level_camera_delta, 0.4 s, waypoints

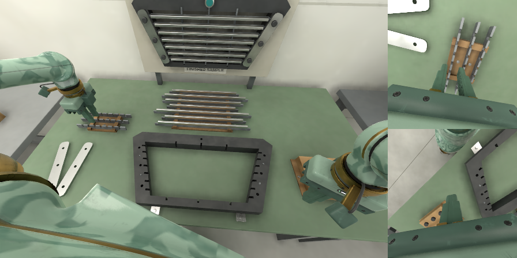R 270 390 98, -1 100 0, -85 -1 53, 0. L -390 461 411, -1 100 -1, 7 1 100, 22. Base. Head 23 53. Camera 542, 0 80 61, 100 0 0

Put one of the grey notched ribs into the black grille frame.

R500500500 L504555499501500500500 B500500500 E500500
